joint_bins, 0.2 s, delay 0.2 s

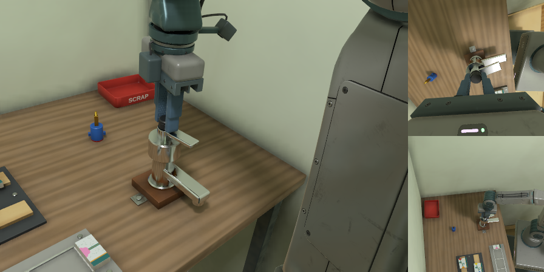R joints 5 -1 5 112 0 69 83, 431 -1 150, 1 0 -100, -99 -11 -1, 25. Torso joints 393. Camera -28 205 452, 72 -44 -54, -45 -88 12

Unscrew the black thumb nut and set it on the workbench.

126 129 127 127 127 129 49 0 128
